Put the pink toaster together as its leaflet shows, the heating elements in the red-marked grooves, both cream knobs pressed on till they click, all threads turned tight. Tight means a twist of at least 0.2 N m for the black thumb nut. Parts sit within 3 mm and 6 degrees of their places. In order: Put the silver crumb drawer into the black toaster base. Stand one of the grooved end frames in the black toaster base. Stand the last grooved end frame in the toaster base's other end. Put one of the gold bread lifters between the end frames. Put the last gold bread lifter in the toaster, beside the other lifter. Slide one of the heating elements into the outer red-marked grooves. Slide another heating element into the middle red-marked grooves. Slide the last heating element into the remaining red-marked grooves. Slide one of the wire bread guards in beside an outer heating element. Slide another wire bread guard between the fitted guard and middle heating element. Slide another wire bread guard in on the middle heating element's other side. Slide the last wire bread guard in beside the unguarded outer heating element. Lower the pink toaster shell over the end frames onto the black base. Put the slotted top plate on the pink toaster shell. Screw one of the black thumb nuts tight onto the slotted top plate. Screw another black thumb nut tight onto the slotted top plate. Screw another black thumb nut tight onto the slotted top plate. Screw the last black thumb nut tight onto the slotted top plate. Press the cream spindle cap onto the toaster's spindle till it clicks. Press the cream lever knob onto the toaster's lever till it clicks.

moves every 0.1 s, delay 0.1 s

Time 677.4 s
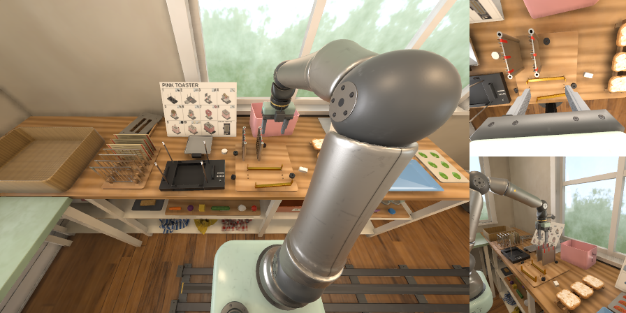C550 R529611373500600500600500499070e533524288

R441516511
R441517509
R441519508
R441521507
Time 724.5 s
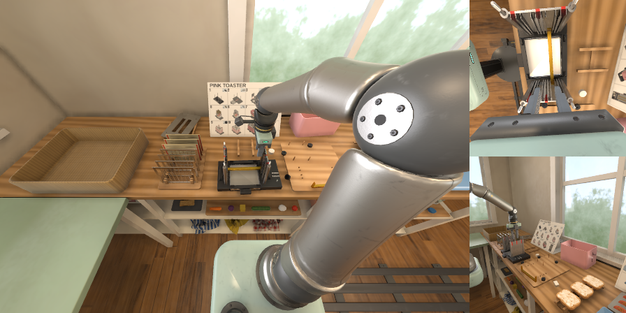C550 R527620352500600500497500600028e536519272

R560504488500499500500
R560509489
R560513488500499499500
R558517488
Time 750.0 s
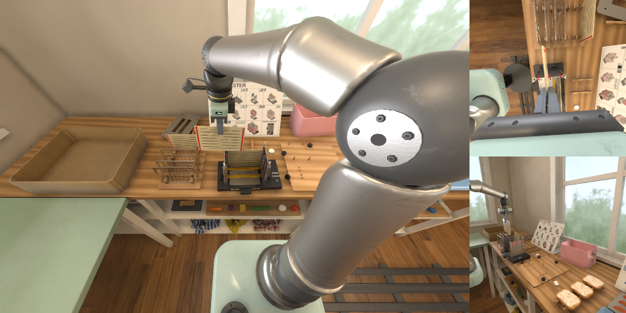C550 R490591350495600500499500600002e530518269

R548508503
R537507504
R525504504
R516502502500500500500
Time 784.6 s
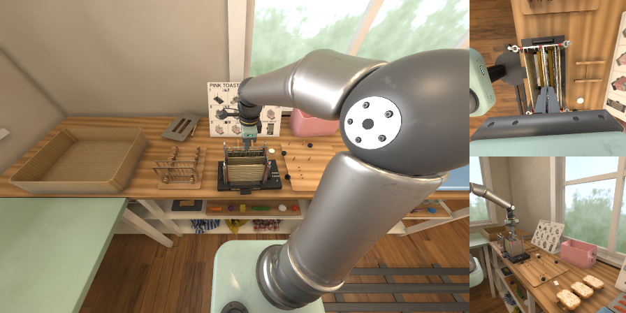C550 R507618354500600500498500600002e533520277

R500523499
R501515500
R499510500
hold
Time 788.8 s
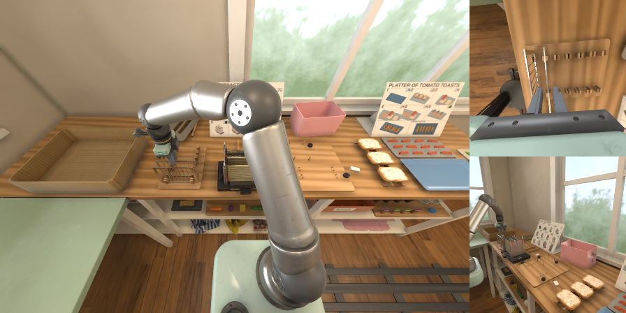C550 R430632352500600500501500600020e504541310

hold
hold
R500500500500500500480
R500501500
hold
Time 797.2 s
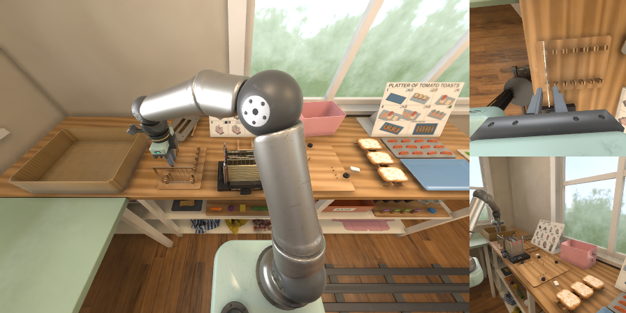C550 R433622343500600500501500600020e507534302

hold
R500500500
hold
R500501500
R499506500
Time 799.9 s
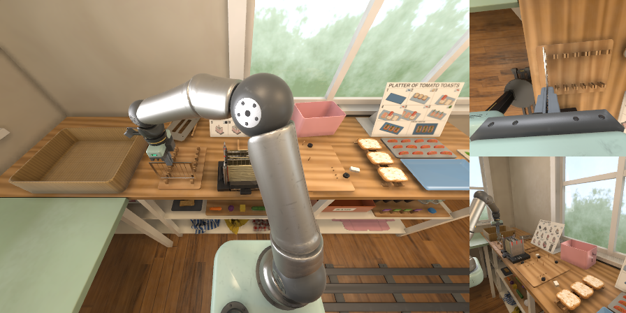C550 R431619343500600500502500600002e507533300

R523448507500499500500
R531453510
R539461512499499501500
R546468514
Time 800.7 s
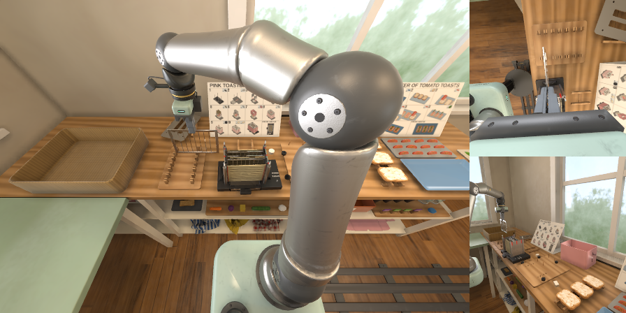C550 R465587351497600500500500600002e526521279

R558500496
R557504493500499501500
R553507491
R549508490499500501500
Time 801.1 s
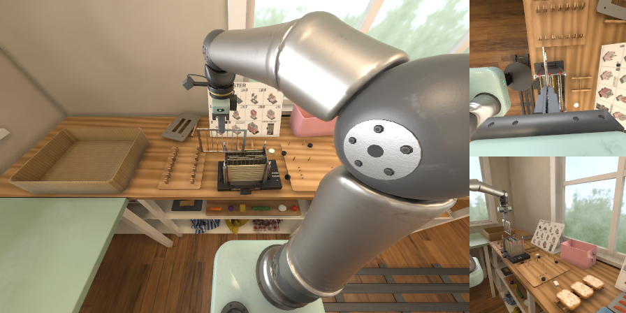C550 R491588348494600500498500600002e528518264

R540508491
R531507492500500500500
R520505495
R512503497500500500500
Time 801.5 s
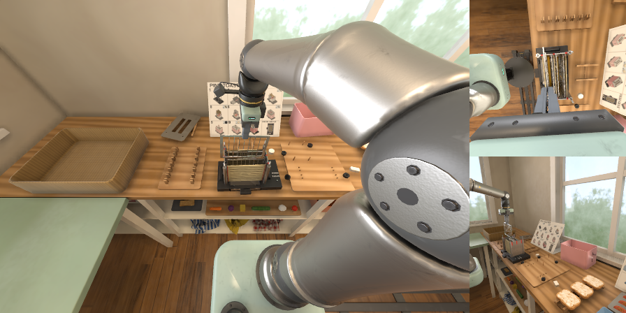C550 R507591344493600500498500600002e528517257

R506501499
hold
hold
hold
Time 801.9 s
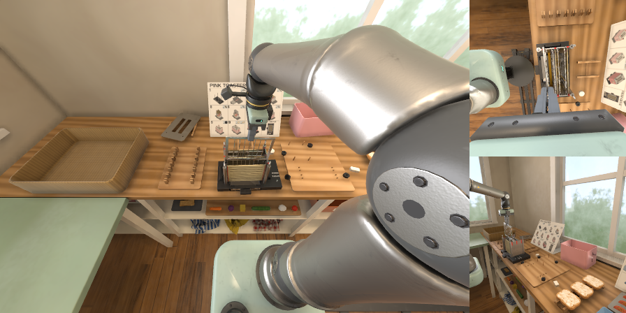C550 R509592344493600500498500600002e528517256

R500503500
R500505499
R500508499
R500509500
R501508501
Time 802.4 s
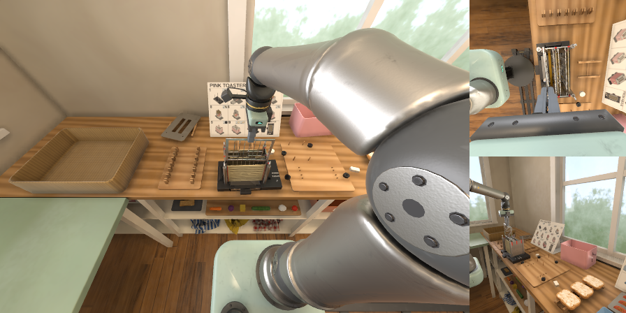C550 R509594344493600500498500600002e528517257

R501506500
R499507500500500499500
R497508500501500497500
R496508500501500496500
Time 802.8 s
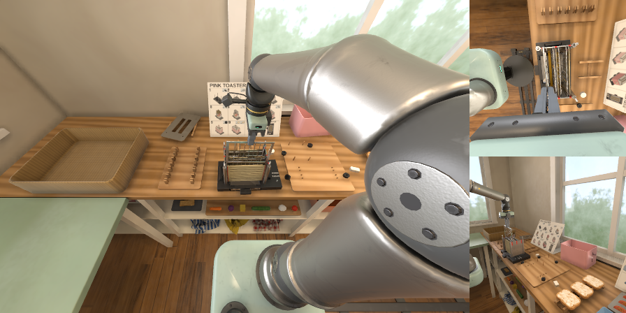C550 R509598344495600500498500600002e528517257

R496507499500500496500
hold
R499501500
hold
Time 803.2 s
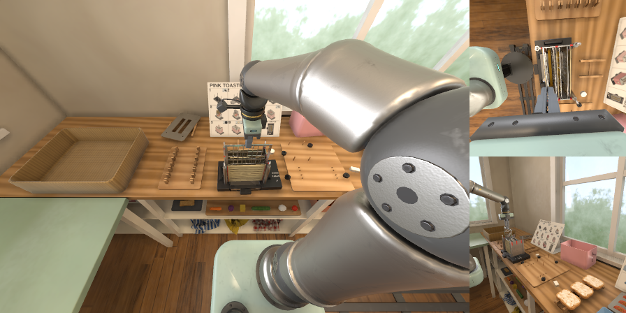C550 R508600343499600500498500600002e528517258

hold
R500506500
R500513500
R500524500
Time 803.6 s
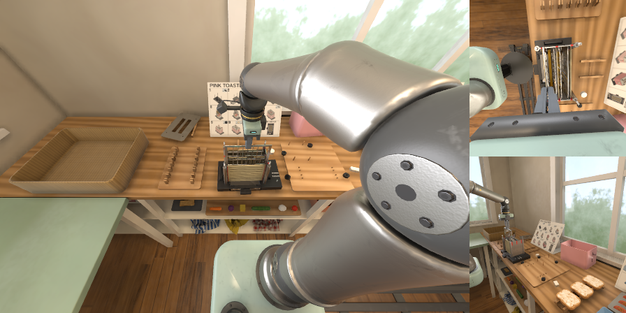C550 R507603344499600500498500600002e528518259

R500533500
R499537500500500499500
R499536500
R500530500
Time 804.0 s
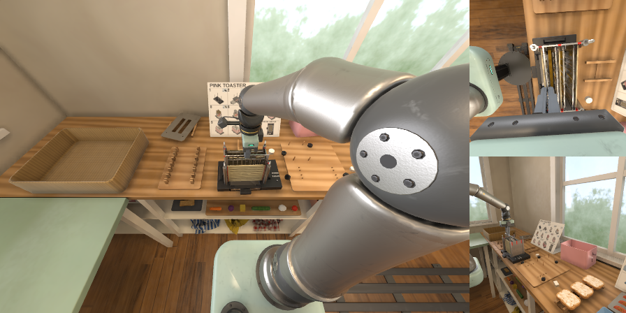C550 R507618344500600500498500600002e530518267

R501523500
R500516500
R499510500
R500504499
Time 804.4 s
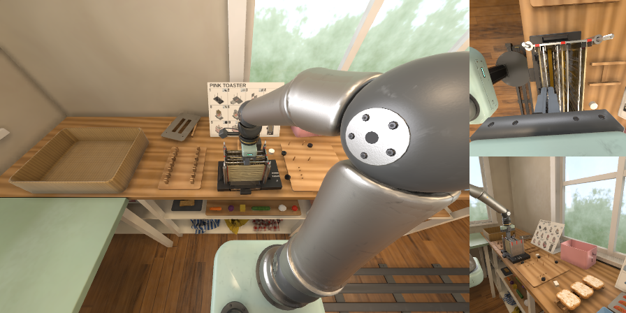C550 R507626344500600500498500600002e530519271

hold
R500501500
hold
R500501500500500500511
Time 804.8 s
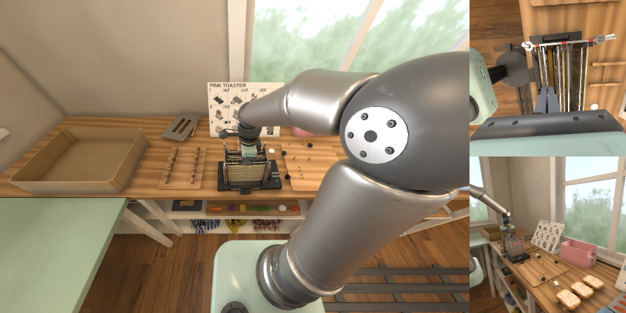C550 R507626344500600500498500600002e530519271

hold
hold
hold
R500500500
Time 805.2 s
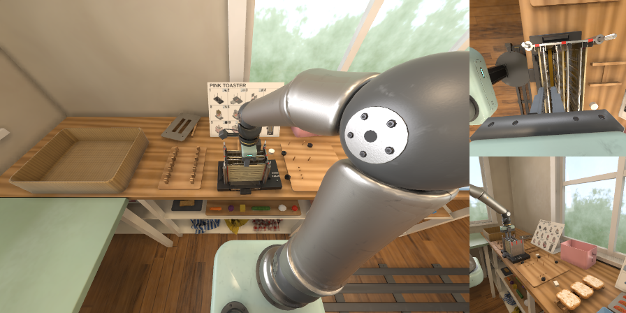C550 R507626344500600500498500600013e530519271

R500494500
R500485500
R500474500
R500469500
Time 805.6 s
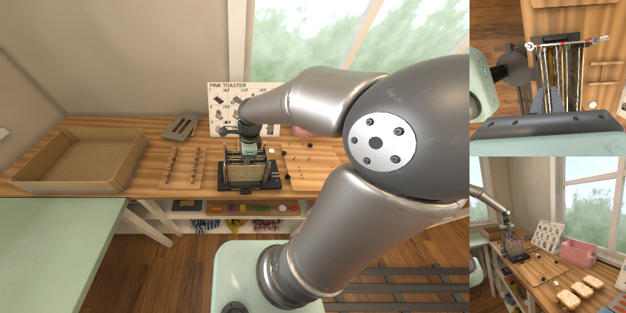C550 R507620343500600500498500600013e530518267

R500475500
R500484500
R500493500
R500498500
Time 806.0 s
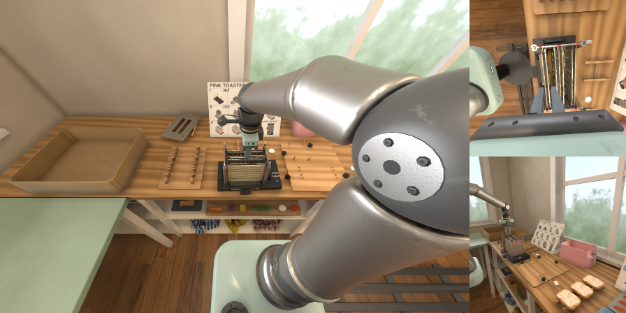C550 R507612343500600500498500600013e529518263

hold
hold
B500499500
B500493500
B500482500
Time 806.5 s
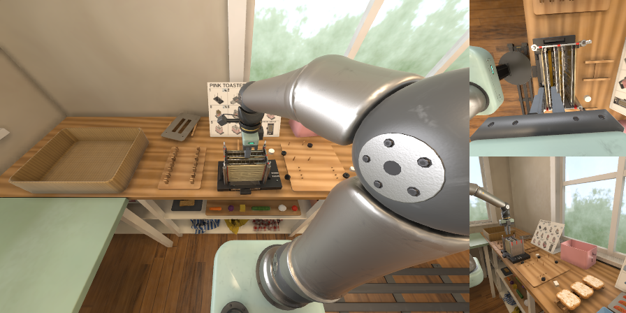C550 R507612343500600500498500600013e529518263

B500469500
B500458500
B500449501
B500443501
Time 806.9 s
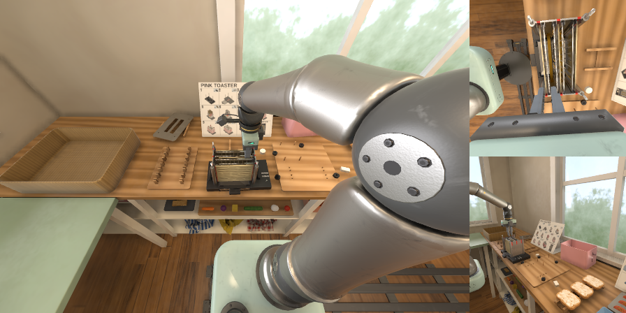C550 R507612343500600500498500600013e529518263

B500439501
B500438500
B499439500
B499443500
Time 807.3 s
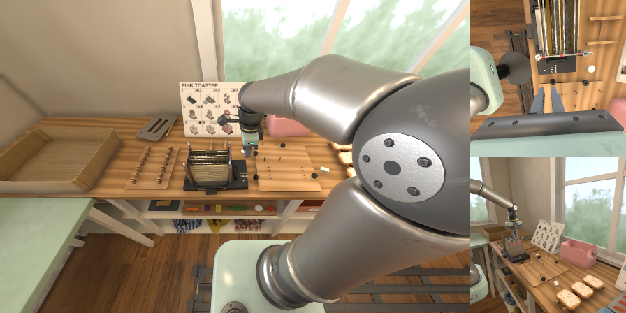C550 R507612343500600500498500600013e529518263

B500450501
B500460501
B500471500
B500483500
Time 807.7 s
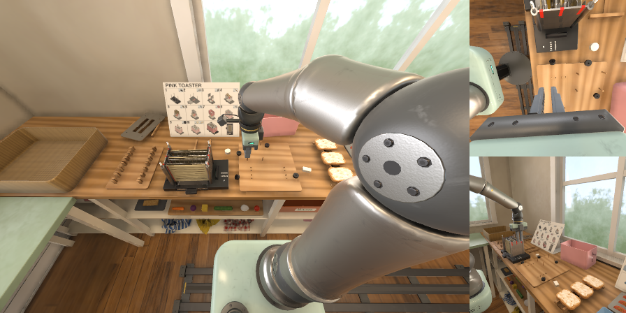C550 R507612343499600500498500600013e529518263

hold
hold
hold
hold
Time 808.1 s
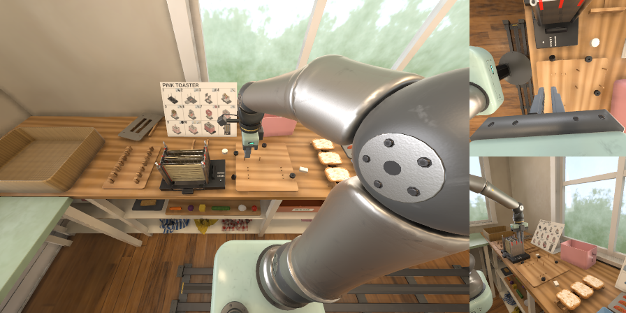C550 R507612343500600500498500600013e529518263

hold
R504501506500500500521
R509502515
R516503528500499500500
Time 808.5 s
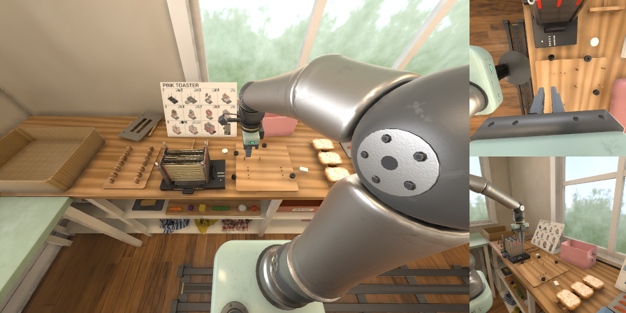C550 R509612346500600500498500600034e530518266

R523504540
R528505549500499500500
R531505553
R533506555501499500500
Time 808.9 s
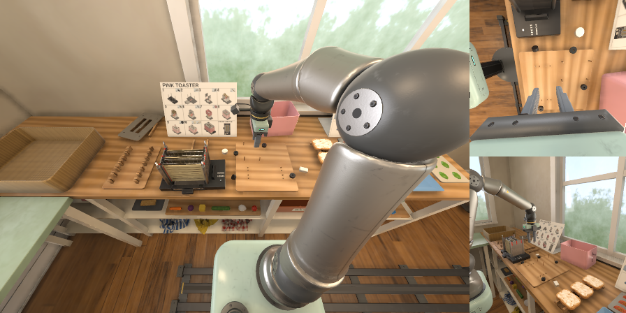C550 R521614367500600499496501600034e536522284

R533506555
R532506555501499500500
R532505555500498500500
R532505556
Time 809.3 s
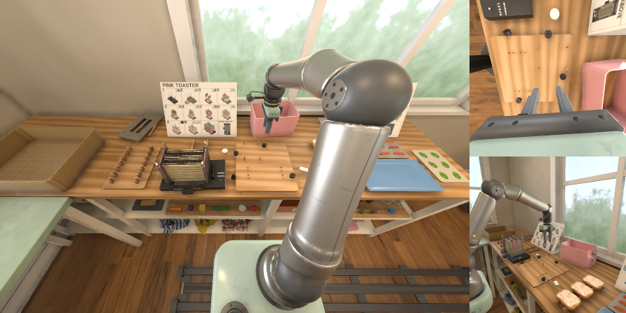C550 R536617390499600499494501600034e543532304

R532506556501499499500
R531506553501499499500
R529505550501499500500
R524505543501499500500
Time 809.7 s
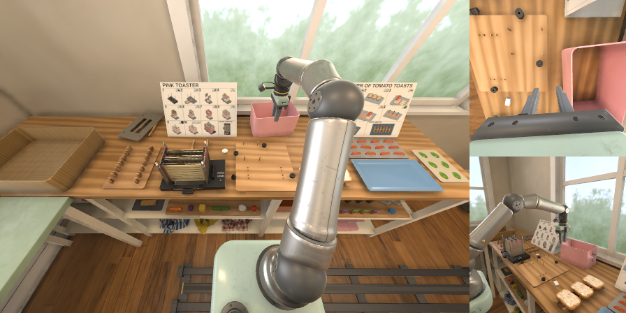C550 R550619414500600499493501600034e548550324

R519504534
R512502523
R507501514
R503500506501499500500
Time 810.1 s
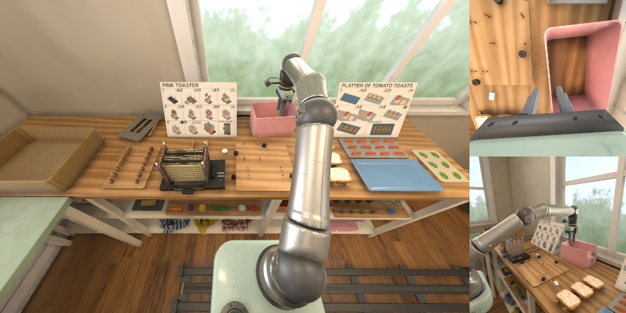C550 R556620424500600500492500600034e549564334

hold
hold
hold
hold
hold
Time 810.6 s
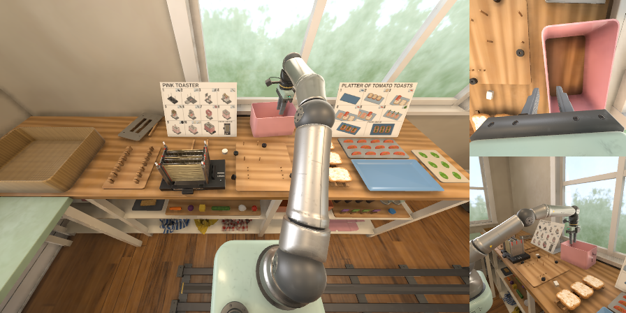C550 R556620425500600500492500600034e549565334

R499499500
hold
R499500500
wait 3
R500505500
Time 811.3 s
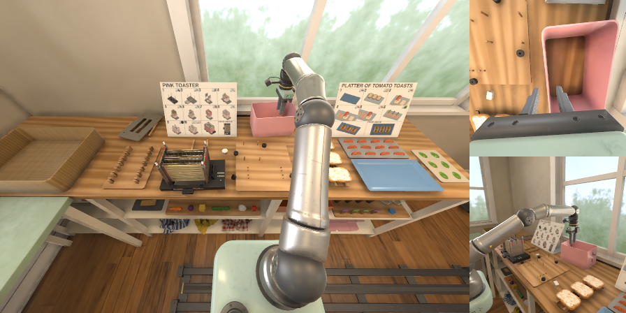C550 R556620425500600500492500600034e549564334

R501511499
R501518499
R501523499500500499500
R501525500
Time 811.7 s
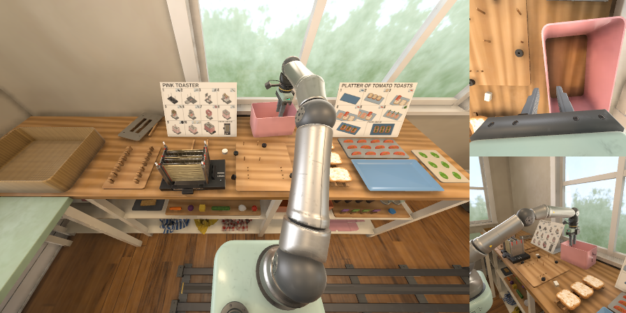C550 R556626424500600500492500600034e550564334

R500524500
R500523500
R500522500
R500517500
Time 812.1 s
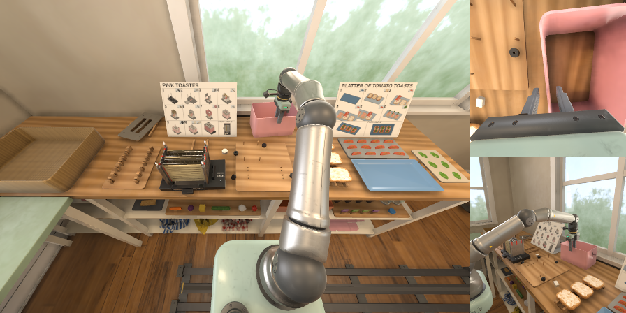C550 R557637424501600500492500600034e551566335

R500511500
R500505500
R500503500
hold
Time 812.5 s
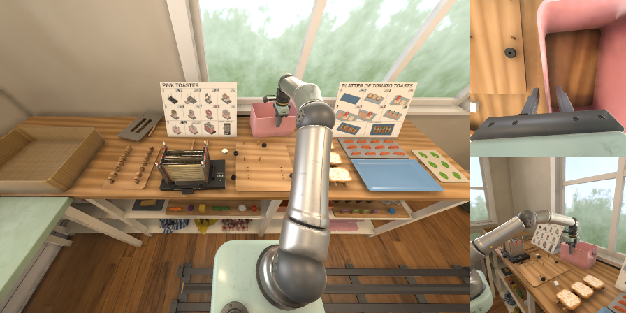C550 R557641424501600500492500600034e551567335

hold
R500500500500500500466
hold
hold
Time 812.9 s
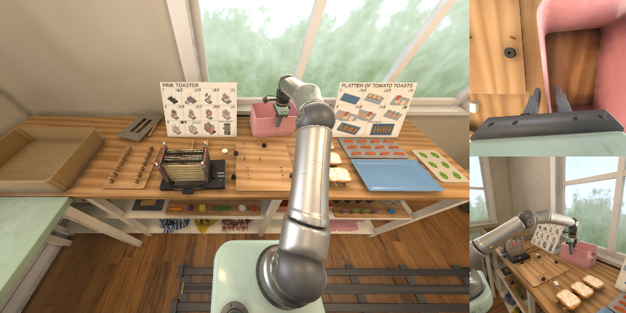C550 R557642424501600500492500600002e551567335

hold
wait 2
R500494500
R500485500
R499470501
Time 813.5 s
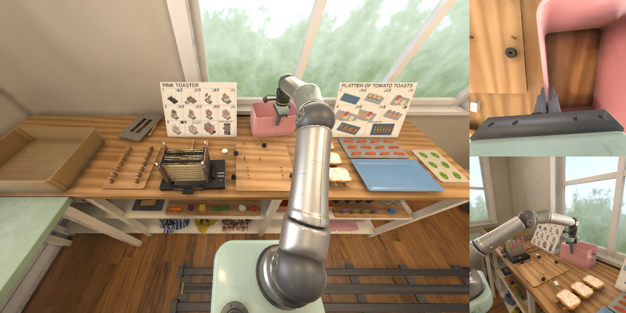C550 R557639424501600499492501600003e551567335

R498455500
R494446497
R489444492
R480447484
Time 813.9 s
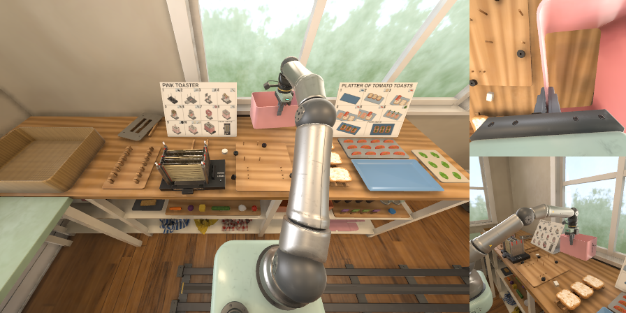C550 R554618422501600499491501600003e548561332

R471453477
R464462472501501500500
R459471468
R457476465
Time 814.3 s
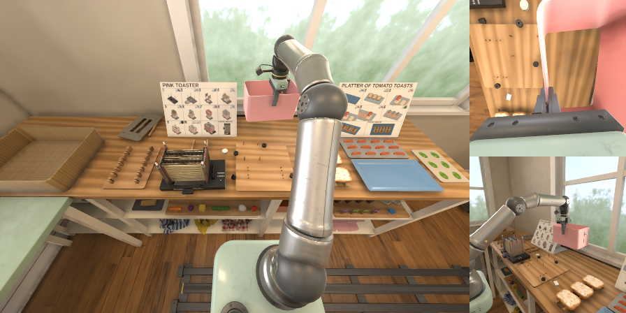C550 R539601410501600499493501600003e542545320

R456478464500501501500
R456481465
R455482465
R455483464501500500500
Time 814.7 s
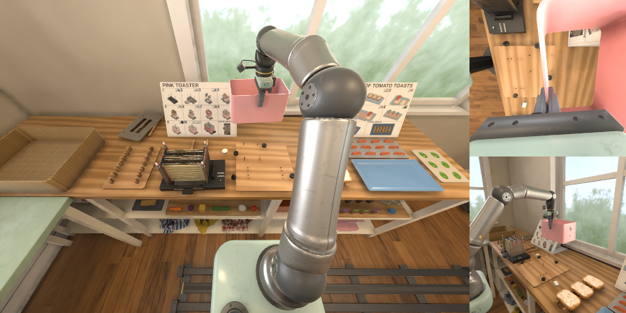C550 R519593395501600499494501600003e535533307

R455484464
R455486464501501500500
R454487463
R454489463
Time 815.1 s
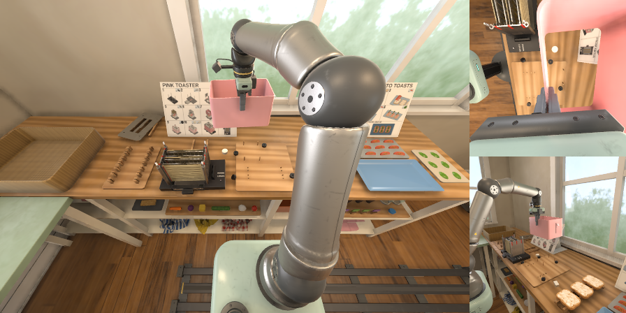C550 R498587379501600499495501600003e529526294

R454491463501501501500
R453493463
R453495463
R454498463501500500500
